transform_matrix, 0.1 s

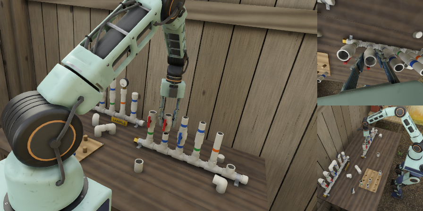R 585 -31 170, -1 -1 -100, 45 -90 0, 40. Base. Camera -177 -302 564, 85 36 -37, 43 -89 12
matrix: 0.895 0.446 -0.007 0.585 0.446 -0.895 -0.007 -0.031 -0.009 0.003 -1.000 0.170; gripper: 0.040
base: 0.000 0.000 0.000

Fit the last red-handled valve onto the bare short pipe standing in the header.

matrix: 0.896 0.445 -0.007 0.585 0.445 -0.896 -0.007 -0.031 -0.009 0.003 -1.000 0.165; gripper: 0.029
